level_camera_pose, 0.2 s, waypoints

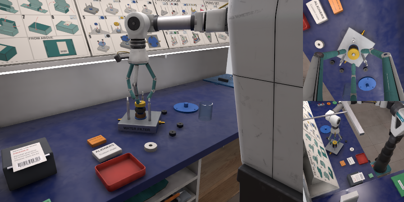R -52 283 803, 0 100 0, 19 0 98, 58, tips 0 -35 200, 30 18 200, -31 18 200. Base. Camera 408, -1 35 94, 100 2 0
R487571451500600500519500598058t500500500i500500500m500500500 B500500500

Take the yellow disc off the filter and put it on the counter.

R487575451500600500519500598043t500504499i494497499m506497499
